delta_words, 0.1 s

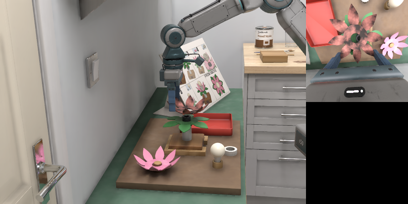R 54 457 1387, 0 100 0, -18 0 -98, 100. Camera 634, -1 31 95, 100 4 0

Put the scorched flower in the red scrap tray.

R right 22 up 6 away 43 tipaway 0 close 3
